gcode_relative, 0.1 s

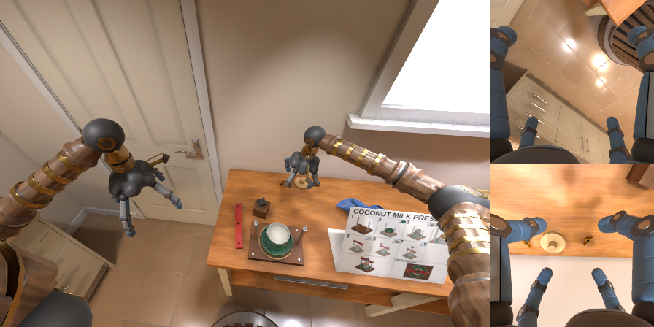R 752 -186 1042, 14 1 -99, 68 72 10, 108, tips 0 -63 179, 64 0 179, 0 64 179, -64 0 179. L 444 386 1194, 0 0 -100, 0 -100 0, 195, tips 0 110 179, 110 0 179, 0 -110 179, -110 0 179. Base. Camera 118 10 1749, 70 8 -71, 11 -99 0

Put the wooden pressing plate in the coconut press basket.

T1 G91 G1 X21.7 Y-12.7 Z-11.6 A0.1 B-0.1 C-0.9 S107.8
